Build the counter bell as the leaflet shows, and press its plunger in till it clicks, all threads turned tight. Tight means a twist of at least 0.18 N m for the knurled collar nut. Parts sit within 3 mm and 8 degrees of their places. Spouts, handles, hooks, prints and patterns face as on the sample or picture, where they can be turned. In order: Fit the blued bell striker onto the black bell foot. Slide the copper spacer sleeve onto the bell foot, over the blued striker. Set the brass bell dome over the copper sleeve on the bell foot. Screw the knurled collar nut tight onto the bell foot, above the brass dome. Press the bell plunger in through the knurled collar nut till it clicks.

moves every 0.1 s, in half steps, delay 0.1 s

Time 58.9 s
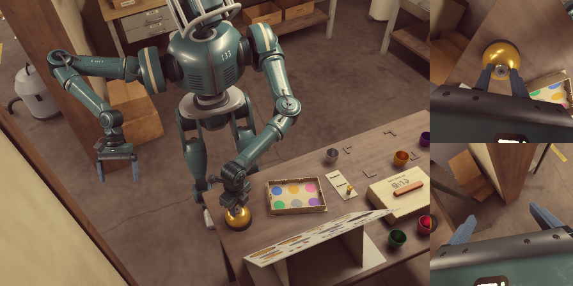C548 R391740427497582443400500505110e343670509 L489770410500600500558500581037e539711467

L500502500500382500500
L500500500500382498500
L500500500500382498500
L500500500500382500500
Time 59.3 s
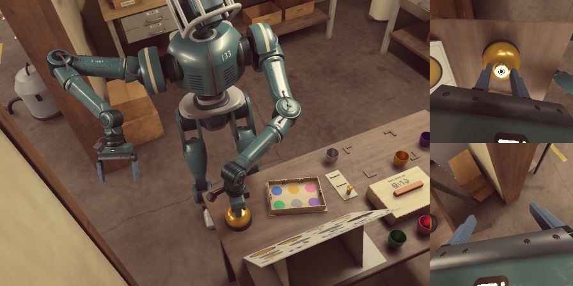C548 R391740427497582443400500505110e343670509 L489771410500600500475500597037e538713468

L500500500500382500500
L500500500502380500500
L498500500502380500500
L500500500500382498500e495518505
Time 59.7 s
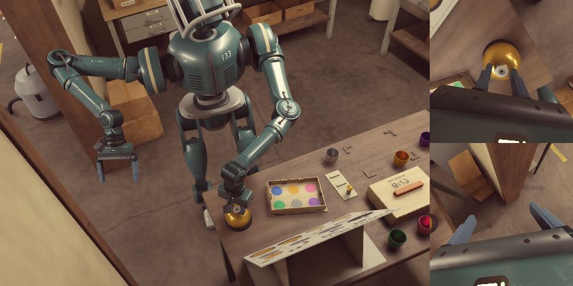C548 R391740427497582443400500505110e343670509 L489770410500600500415500553037e538715468

L500500500500382498500
L500502500502382500500
L500500500502382500500
L500500500502382498500
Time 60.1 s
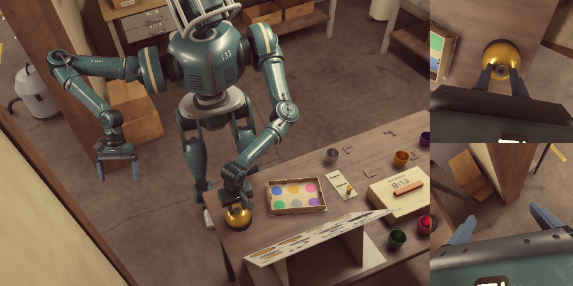C548 R391740427497582443400500505110e343670509 L489770410500600500409500458037e537718469

L500500500500380498500
L500500500500380498500
L500500500500382500500
L500500500502382500500
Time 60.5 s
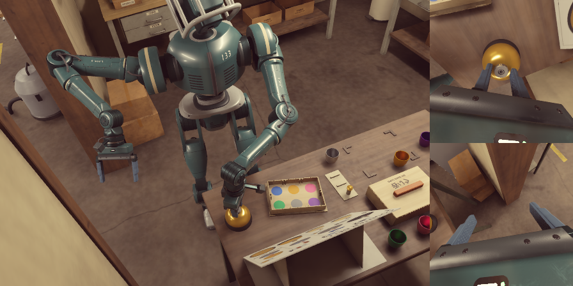C548 R391740427497582443400500505110e343670509 L489770410500600500464500407037e536720470

L500502500502390500480
L500500500500432498500
L500500502500486498500
L500500500500548500500
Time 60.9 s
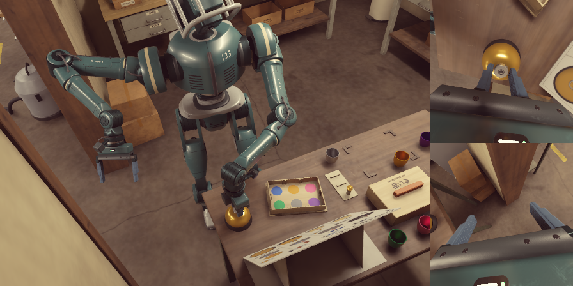C548 R391740427497582443400500505110e343670509 L489771410500600500543500410033e535722470

L500500500500594502500
L500500500500614502500
L500500500500618500500
L500500500500618500500
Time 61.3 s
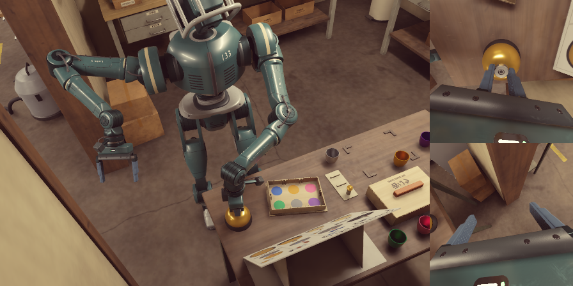C548 R391740427497582443400500505110e343670509 L489771410500600500491500400027e536720470

L500500500500618502500
L500500500500618502500
L500500500498618502500e504498499
L500500500498618502500
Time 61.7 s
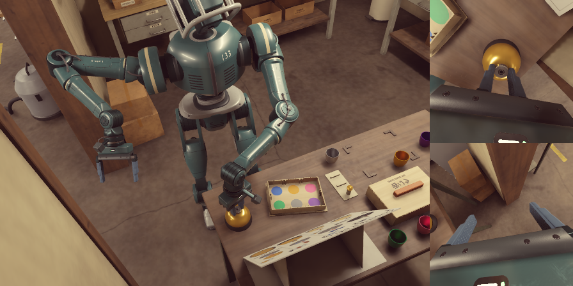C548 R391740427497582443400500505110e343670509 L489771410500600501418500443027e537717469

L500500500498620502500
L500500500498620502500
L500500500498618502500
L500500500500618502500
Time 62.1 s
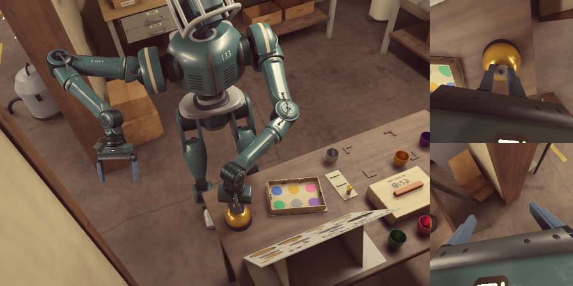C548 R391740427497582443400500505110e343670509 L489771410500600500404500527027e537716468

L500500500500618502500
L500500500500618502500
L500500500500618502500
L500500500500618502500
